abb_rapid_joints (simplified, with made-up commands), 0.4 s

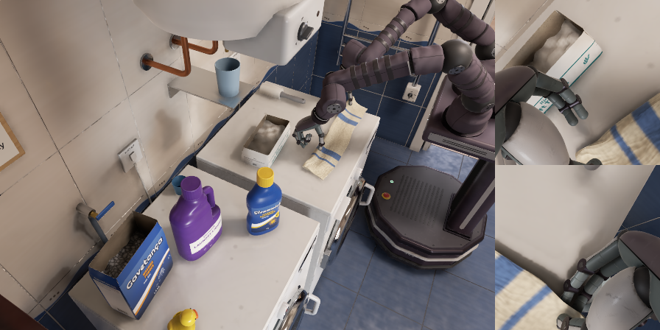R joints -28 61 22 82 -48 58 73, 529 198 873, -50 0 -86, 86 -1 -50, 3, tips 15 21 139, 23 39 139, 5 39 139, -9 36 58, -23 35 52. L joints 45 27 18 82 -14 44 -35, 535 584 935, -24 3 -97, -96 12 24, 49, tips 15 -10 139, 24 -74 141, 6 -74 141, -9 -32 70, -22 -32 62. Torso joints 507. Camera 244 1578 1899, 34 -59 -73, -87 -50 0
T_ROB_R: MoveAbsJ [-27.8,61.4,21.7,82.5,-47.9,57.7,72.6], v10, fine, tool0;
T_ROB_R: g_MoveTo 2.7;
T_ROB_R: Set_thumb [15.0,21.2,139.5];
T_ROB_R: Set_index [23.2,38.9,139.5];
T_ROB_R: Set_middle [4.7,39.0,138.6];
T_ROB_R: Set_ring [-8.9,36.1,57.8];
T_ROB_R: Set_little [-23.3,35.2,52.1];
T_ROB_L: MoveAbsJ [45.3,26.9,17.5,82.0,-13.6,44.1,-35.3], v10, fine, tool0;
T_ROB_L: g_MoveTo 49.2;
T_ROB_L: Set_thumb [15.0,-9.9,139.4];
T_ROB_L: Set_index [23.8,-74.0,140.9];
T_ROB_L: Set_middle [6.2,-74.2,140.6];
T_ROB_L: Set_ring [-8.9,-31.8,69.9];
T_ROB_L: Set_little [-22.3,-31.6,62.4];
Set_torso [507.3];

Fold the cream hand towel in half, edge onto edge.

T_ROB_R: MoveAbsJ [-27.8,61.5,21.7,82.4,-47.9,57.7,72.6], v10, fine, tool0;
T_ROB_R: g_MoveTo 0.0;
T_ROB_R: Set_thumb [17.6,47.5,132.1];
T_ROB_R: Set_index [19.2,29.9,134.6];
T_ROB_R: Set_middle [4.9,30.0,133.3];
T_ROB_R: Set_ring [-8.9,36.2,57.8];
T_ROB_L: MoveAbsJ [48.8,20.3,24.9,90.1,-6.8,46.0,-51.4], v150, fine, tool0;
T_ROB_L: g_MoveTo 48.7;
T_ROB_L: Set_thumb [15.0,-10.0,139.4];
T_ROB_L: Set_index [23.9,-73.8,140.9];
T_ROB_L: Set_middle [6.2,-73.9,140.5];
T_ROB_L: Set_ring [-8.9,-32.6,69.4];
T_ROB_L: Set_little [-22.5,-32.2,62.3];
